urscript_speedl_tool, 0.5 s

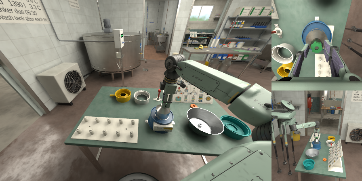R 181 385 415, 0 100 0, -6 0 -100, 46. Base. Camera 587, 0 58 81, 100 0 0

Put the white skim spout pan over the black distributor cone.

speedl(in_tool([-0.011, -0.012, -0.061, 0.00, 0.00, -0.11]), a=5)
rq_move(158)
set_base([0.000, 0.000, 0.000])
